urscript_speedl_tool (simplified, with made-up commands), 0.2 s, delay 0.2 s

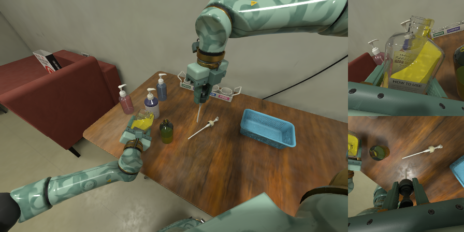R 94 277 333, 0 100 -1, 86 0 51, 29. L -151 449 365, 0 10 99, 80 59 -6, 72. Base. Head -20 48. Camera 555, 0 74 67, 100 0 0

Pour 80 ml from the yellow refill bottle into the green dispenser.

right: speedl(in_tool([0.000, 0.000, 0.000, 0.00, 0.00, 0.00]), a=5)
right: rq_move(199)
left: speedl(in_tool([-0.023, -0.013, 0.009, -0.13, -0.01, -0.93]), a=5)
left: rq_move(101)
set_base([0.000, 0.000, 0.00])
set_head([0.00, 0.00])
